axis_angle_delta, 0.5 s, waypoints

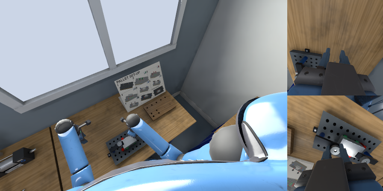R 345 -30 105, 0 0 -100, -80 60 0, 29. L 398 303 121, -1 0 -100, 95 30 -1, 34. Base. Camera 100 -19 901, 55 -16 -82, -27 -96 0

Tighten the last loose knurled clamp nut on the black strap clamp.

right position: 0.0 -0.1 0.1; rotation: 0.00 0.00 -1.00 5.5; gripper: 4.5
left position: 0.0 0.0 0.0
base: 0.0 0.0 0.0
